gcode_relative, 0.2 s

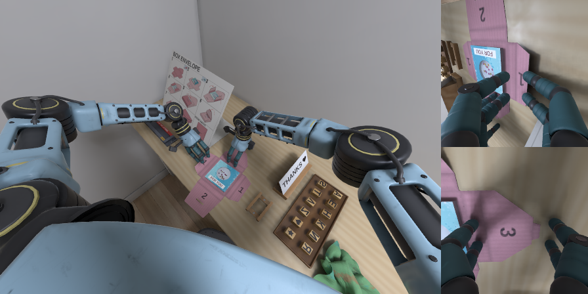R 490 54 15, 2 0 -100, 94 -35 2, 99, tips 18 -58 131, 19 56 132, -19 56 132, -19 -58 131. L 407 199 39, -21 -56 -80, 29 75 -60, 18, tips 19 19 133, 19 -14 131, -19 -14 131, -19 20 133. Base. Camera 120 26 587, 54 18 -82, 31 -95 0

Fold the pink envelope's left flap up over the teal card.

T1 G91 G1 X0.0 Y0.0 Z0.0 A0.0 B0.0 C0.0 S96.9
T2 G91 G1 X1.6 Y6.4 Z8.6 A3.0 B-1.0 C0.1 S8.8
T2 M100 (thumb) 0.1 -1.9 0.0
T2 M100 (ring) 0.0 -2.7 -1.0
